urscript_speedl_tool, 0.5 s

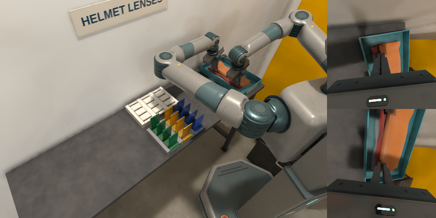R 453 786 892, 33 91 27, 70 -42 57, 8. L 344 787 1026, 33 91 26, 70 -42 57, 2. Base. Camera 829, 1 76 65, 100 -1 0

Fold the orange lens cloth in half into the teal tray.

speedl(in_tool([0.000, 0.002, -0.003, 0.00, 0.00, 0.00]), a=5) # right
rq_move(198) # right
speedl(in_tool([0.001, 0.001, -0.003, 0.00, -0.01, 0.01]), a=5) # left
rq_move(199) # left
set_base([0.000, 0.000, 0.000])
